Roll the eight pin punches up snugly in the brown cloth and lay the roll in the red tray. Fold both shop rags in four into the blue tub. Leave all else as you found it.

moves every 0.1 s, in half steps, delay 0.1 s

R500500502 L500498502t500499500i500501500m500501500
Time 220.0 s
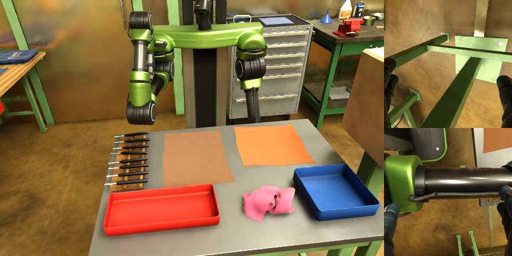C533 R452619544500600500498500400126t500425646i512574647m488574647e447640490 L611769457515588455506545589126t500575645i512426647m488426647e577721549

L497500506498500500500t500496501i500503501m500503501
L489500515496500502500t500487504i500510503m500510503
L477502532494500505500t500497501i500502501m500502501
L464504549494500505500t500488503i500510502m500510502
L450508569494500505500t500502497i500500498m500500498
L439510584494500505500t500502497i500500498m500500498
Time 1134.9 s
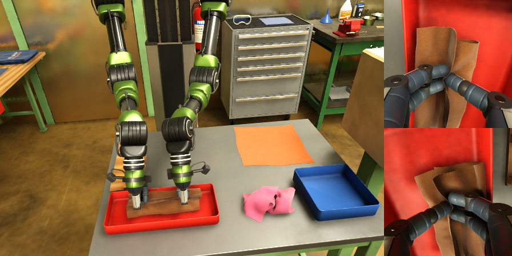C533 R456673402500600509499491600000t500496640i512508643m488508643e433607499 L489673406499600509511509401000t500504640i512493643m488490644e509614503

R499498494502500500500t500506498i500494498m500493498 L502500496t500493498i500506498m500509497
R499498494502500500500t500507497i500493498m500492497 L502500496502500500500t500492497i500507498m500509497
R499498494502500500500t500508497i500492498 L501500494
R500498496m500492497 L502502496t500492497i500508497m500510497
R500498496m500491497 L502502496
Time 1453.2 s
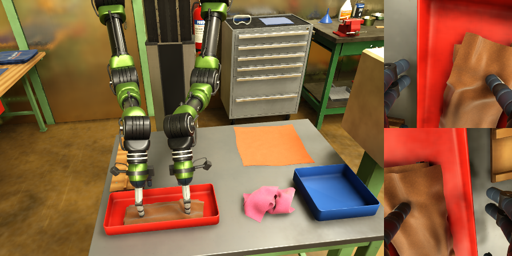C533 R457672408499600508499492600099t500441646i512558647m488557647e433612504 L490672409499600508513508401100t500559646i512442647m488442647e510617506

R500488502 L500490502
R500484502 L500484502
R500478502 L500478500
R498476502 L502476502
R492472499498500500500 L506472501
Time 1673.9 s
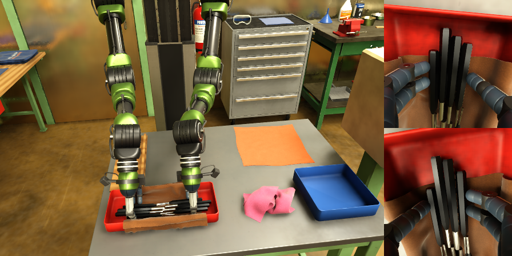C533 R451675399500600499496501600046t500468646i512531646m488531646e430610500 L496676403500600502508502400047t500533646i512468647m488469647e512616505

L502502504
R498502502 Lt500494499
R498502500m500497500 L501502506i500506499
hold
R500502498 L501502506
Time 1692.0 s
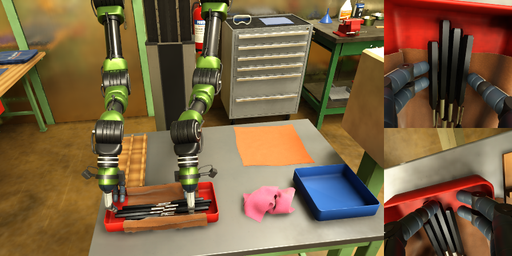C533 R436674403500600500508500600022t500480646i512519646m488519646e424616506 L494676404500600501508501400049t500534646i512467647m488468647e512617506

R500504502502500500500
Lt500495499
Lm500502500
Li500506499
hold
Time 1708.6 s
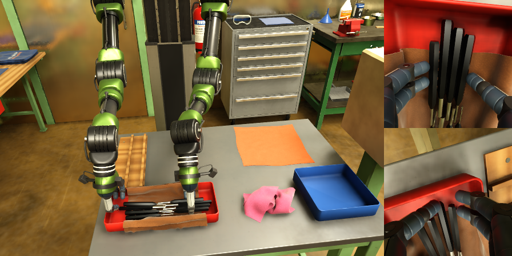C533 R437673404502597526508474596019t500481646i512518646m488518647e425601492 L494676404500600501508501400048t500533646i512468647m488468647e512617505

R500504502
Rm500499500
R500502504502500500500 Lm500504500
R501500506
Li500503500
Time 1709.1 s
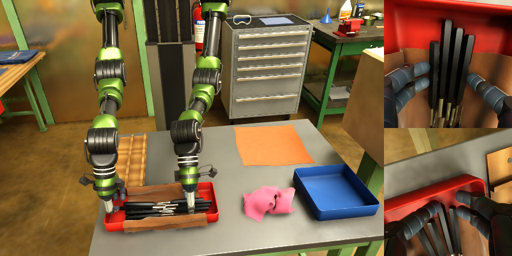C533 R437674404502596527507473596019t500481646i512518646m488518647e425599491 L494676404500600501508501400048t500533646i512468646m488468647e512617505

hold
R503498506
R505498506
R506498505
R508498505 Lm500503499
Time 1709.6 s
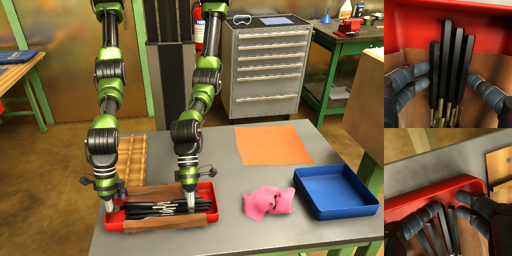C533 R437674404502596527508473596019t500481646i512518646m488517647e425599491 L494676404500600501508501400048t500533646i512468647m488468647e512617505

R508498505
R508498505
Lt500497499
R504500504
hold
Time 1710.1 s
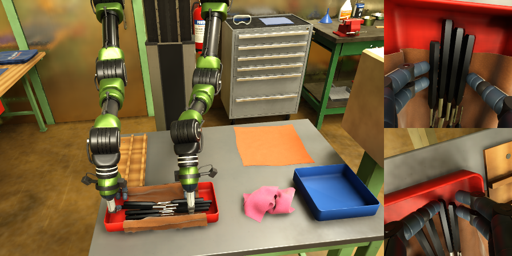C533 R438674405502596527508473596019t500481646i512518646m488517647e426600491 L494676404500600501508501400048t500533645i512468647m488468646e512617505

Li500503499
hold
R500498504
Lt500496500m500504500
hold
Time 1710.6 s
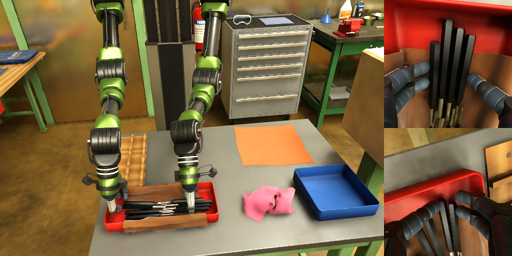C533 R439674405502596527508473596019t500481646i512518646m488517647e426599491 L494676404500600501508501400048t500533645i512468646m488468646e512617505

R500494504 Li500503500
R500490504498500500500m500501499
R500486504496500500500
R498484504494500501500
R498486504498500500500
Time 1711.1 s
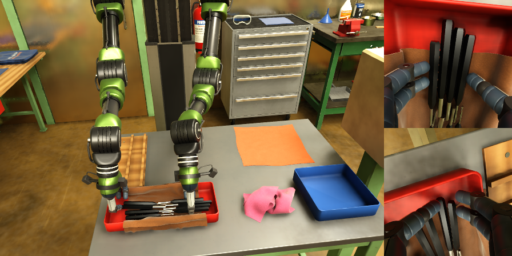C533 R439673405502596527508473596019t500481646i512518646m488518646e426601492 L494676404500600501508501400048t500533645i512468646m488468647e512617506

R499492506506500499500m500500501
R499496508512500499500
R501496510514500499500m500499500 Lt500496500
R501496512516500499500m500499500
R501496512516500499500 Lt500497500i500502500m500503499
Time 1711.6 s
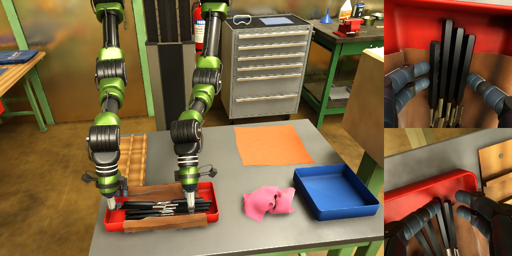C533 R438672406502595530507470595019t500481646i512518646m488518647e426599491 L494676404500600501508501400048t500533645i512468646m488468647e512617505

Lm500503500
R499500506 Lt500498500i500501500m500502500
R499502506502500500500 Lt500494499i500504500m500504500
R499504506 Li500505499m500505499
R499506506
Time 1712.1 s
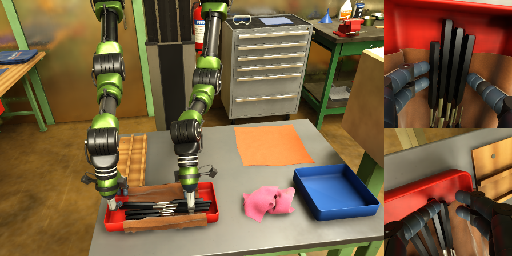C533 R439672407503593537507463593018t500482646i512518646m488517647e426592486 L494676403500600501508501400048t500533646i512468647m488468647e512617506

R499508506 Lm500505499
Lt500494499
R500506504
R501506506502500500500t500496501
Rt500495502 L498502502
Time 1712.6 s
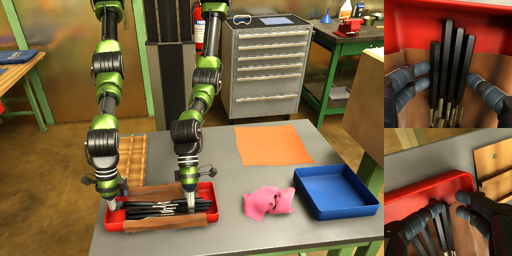C533 R439673407503593537507463593015t500485644i512518646m488517647e426590485 L494676404500600501508501400047t500533645i512469646m488468647e512617505

Rt500494502
Rt500492503 L496502502
L494502503
Rt500491503 L492500503
Rt500490503 L490500501
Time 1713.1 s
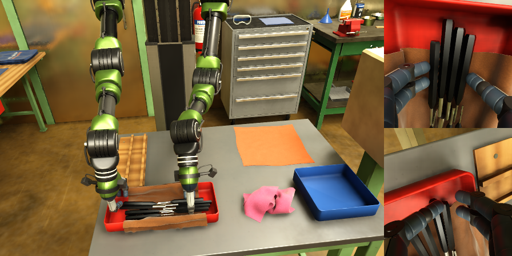C533 R439673406503593537507463592014t500486644i512518646m488517647e426587483 L494676404500600501508501400047t500533645i512469646m488468647e511617505

Rt500489503 L488502501
L488502501i500503500
Rt500488504 L488502503i500503500
Rt500488504 L488504503
Rt500487504 L488504501
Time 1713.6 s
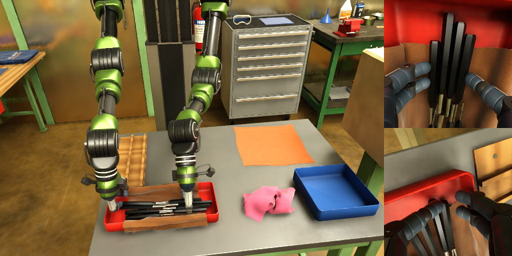C533 R439673406503593537507463593016t500485644i512518646m488517647e426587483 L493675403500600501508501400045t500531645i512470646m488469646e511616505

L490504501
Rt500487503 L490504501
Rt500487503 Li500503500
Rt500486503 L494506503t500501501i500501501m500501501
hold
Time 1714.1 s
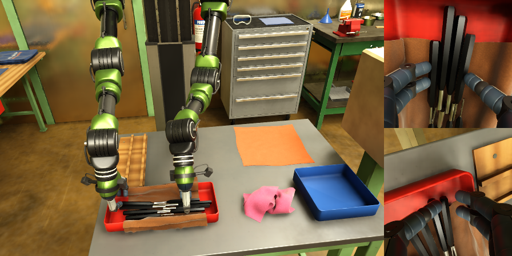C533 R439672406503593537507463593017t500484645i512518646m488517647e426587483 L491675403500600501508501400043t500530645i512470646m488470646e510616504

L496506502
Rt500486503 Li500501500m500502500
hold
Rt500486504
Rt500486504 Lt500498500
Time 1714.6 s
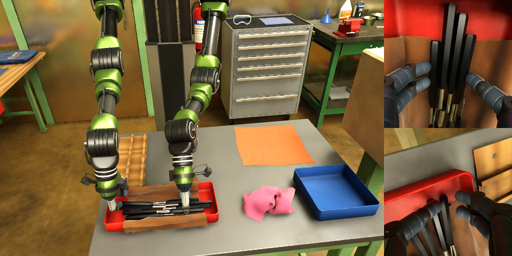C533 R439672406503593537507463593018t500483645i512518646m488517647e426587483 L491675403500600501508501400046t500532646i512470647m488469647e510616504

R499508508 Lm500503500
Li500502499m500503499
Rt500485503 Lt500497499
R499508508500500500500 Lt500500499i500499499m500501499
R501502506496500500500 L500504502i500499500m500500499
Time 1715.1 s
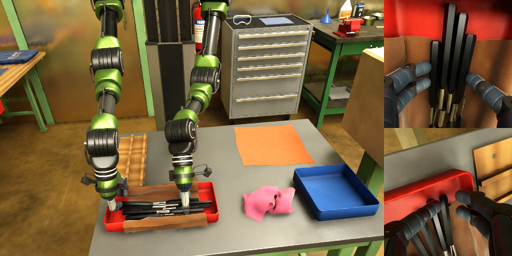C533 R439672406503593537507463593021t500480646i512518646m488517647e426587483 L490675403500600501508501400045t500532646i512470646m488470647e510616504

R499496508494500501500t500499500i500499500m500498500 Lt500503500i500496500m500497500
R499490508492500501500t500507498i500497499m500496499 L500500502
R501480506490500501500t500515495i500494498m500493498 Lt500505500i500494500m500495500
R500478504490500501500t500515495i500493498m500493497 L500494504498500500500t500504500m500495500
R502482504488500501500t500509497 Li500498500
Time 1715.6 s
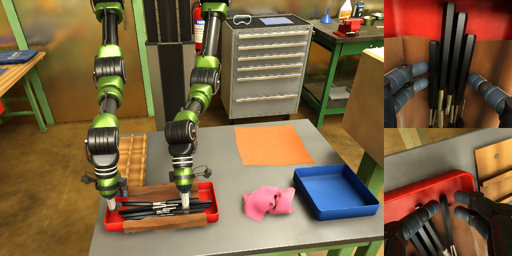C533 R439672406503594533507467594014t500483645i512515646m488514646e426597489 L490676403500600502508502400053t500536645i512465646m488466646e510616505

R504488502486498501500t500499500i500501500m500501500 L504496504t500501500m500499500
R506494499484498501500t500489503i500509502m500510502 L508498503498498500500
R508498495482496502500t500486503i500511502m500513502 L512500503
R511498493482496502500m500510502 L518498504500498500500
R513498493480496502500t500492501i500508501m500508501 L522498504500498500500
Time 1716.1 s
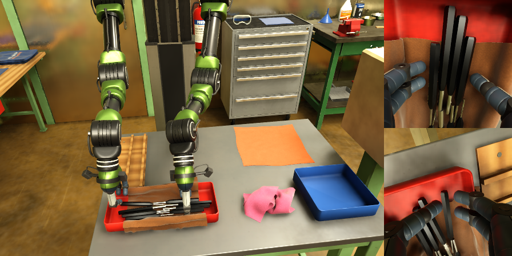C533 R439670406502597524507476597019t500482644i512518646m488517646e426605495 L491675403500600500509500400058t500538645i512463646m488463646e510617506

R515498493480496502500t500493500i500507500m500506500 L526498504
R517498492480496502500t500494500i500507500m500506500 L526498504500496500500
R517498492480496502500t500495500i500506500m500506500 L528498504
R515498493480496502500t500495500i500505500m500505500 L526498504
R514498495484496499500t500494500i500506500m500506500 L524498504500498500500
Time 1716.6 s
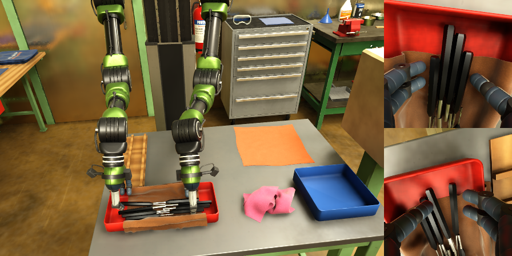C533 R442669403500599511504489599040t500471645i512528647m488528646e427610500 L496675404499600501510501401058t500538645i512463646m488463646e512618506

R514500497488496499500 L522498504
R514500497t500495500i500505500m500505500 L522500504500498500500
R514502497496498500500m500504500 L523500506
R514502497496498500500t500495500i500505500m500505500 L523500506
R514502497 L521500506500498500500
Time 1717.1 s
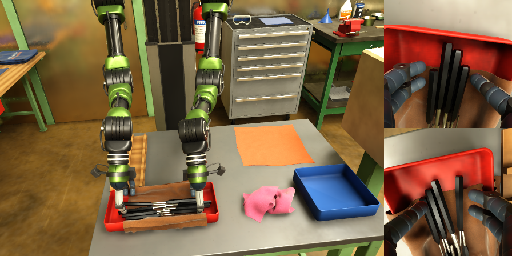C533 R445670402500600503502497600054t500464645i512535647m488535646e427613503 L501675404499600501512501401058t500538645i512463646m488463646e514619507

R512504499496498500500t500495500i500505500m500505500 L520500504
R510504499 L518500504
R508506499498498500500t500495500i500505500m500505500 L516498503t500498500i500501500m500501500
R506506499498496500500 L512500503t500495500i500504500m500504500
R504508502 Lt500500501i500500501m500500501
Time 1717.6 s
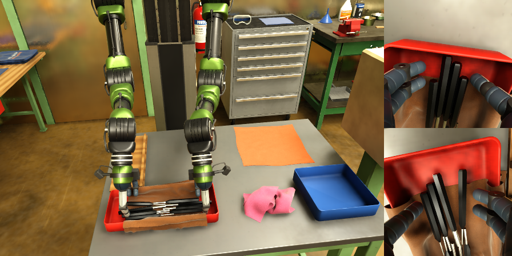C533 R447671401500600501500499600066t500458645i512541647m488541646e428612503 L505676405499600501512501401058t500538645i512463646m488463646e516620508

R502508502 Lt500497500i500503500m500503500
R502510504 L502500502t500498500i500501500m500501500
R500512502 L500502502i500502500m500502500
R500514502 Lt500494499i500504500m500504500
R500514502 L500502500t500497500i500504500m500505500
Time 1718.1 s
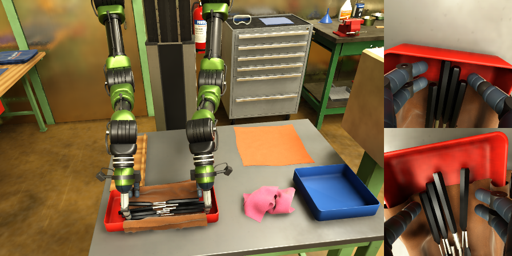C533 R448673401500600500499500600071t500455645i512543647m488543646e429612503 L506676405499600501512501401051t500534645i512466646m488466646e516620508

R498514502 Lt500497500m500503500
R498510502 L500502500t500493499i500506499m500505499
Rt500502500i500499500m500499500 L500500502500498500500t500489497i500509498m500508498
R500504502t500503500i500498500m500498500 Lt500489497i500508498m500509498
Rt500507500i500495500m500495500 Lt500504502i500499501m500501501
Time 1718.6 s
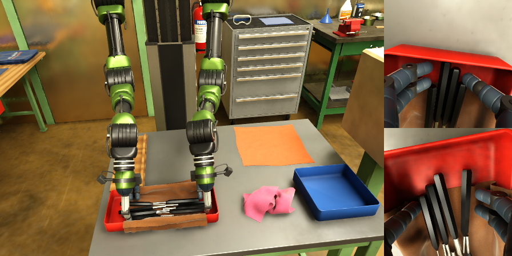C533 R448676400500600500499500600071t500455645i512543647m488543646e429612502 L506677404499600501513501401035t500525644i512474646m488472646e516619508

R500500500t500507500i500495500m500495500 Lt500508503
R500498500498500500500t500506500i500495500m500495500
R500498498t500506500i500495500m500495500 Lm500498501
R500498496t500499500i500499500m500499500 Lm500499500
R500498496m500501500 Lt500502500
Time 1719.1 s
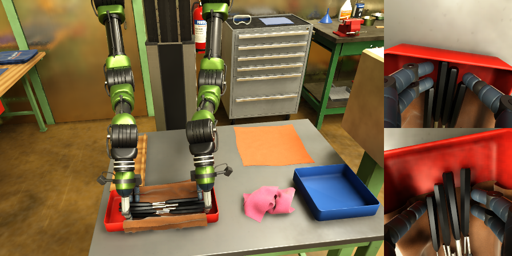C533 R448676400500600500499500600057t500463645i512538647m488537646e429612502 L506677404499600501513501401038t500528646i512473646m488473647e516619508

R500498496t500499500i500499500m500500501
R500500496m500499500
R500500496i500499500m500499500
R500500496498500498500t500505499i500496499m500495499
R500498496t500510499i500492499m500492499
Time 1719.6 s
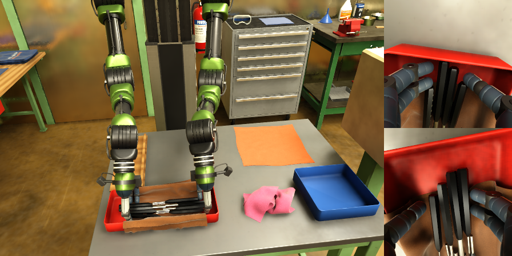C533 R448676399500600500499500600057t500462645i512537647m488537647e429610501 L506677404499600501513501401039t500529645i512473647m488473647e516619508

Rt500511499i500491499m500490499
hold
R498500504t500504500i500496500m500494500
Rt500503500m500495500
R499502508t500499500i500500501m500499500
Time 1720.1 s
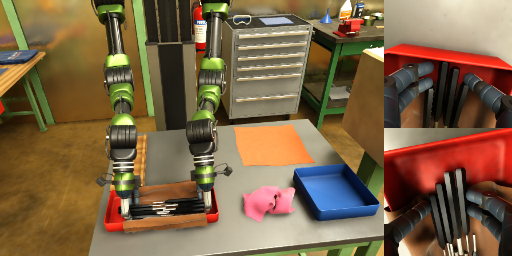C533 R448675398501600498499502600046t500469645i512531646m488533646e429610501 L506677405499600501513501401039t500529645i512473647m488473647e516619508

R499500508t500496500i500503500m500502500
R497496508t500495500i500505500m500504500
R497490506t500496501
R496482504502500502500t500497501i500502500
R496476502t500499500
